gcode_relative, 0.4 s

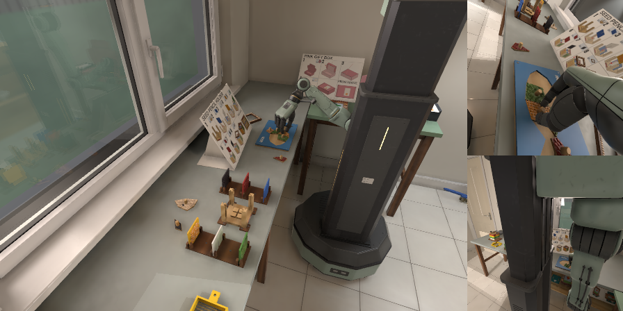R 65 424 37, 0 0 -100, -78 62 0, 6, tips 19 37 149, 21 71 150, 8 53 83, -13 50 74. Base. Camera -1217 332 779, 77 24 -59, 28 -96 -2

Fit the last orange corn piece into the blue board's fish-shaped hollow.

G91 G1 X-0.4 Y0.2 Z3.3 A0.0 B0.0 C0.0 S11.7
M100 (thumb) -0.1 0.3 0.0
M100 (index) 0.0 3.1 -0.5
M100 (middle) 0.1 0.0 4.6
M100 (ring) 0.0 -0.6 4.3
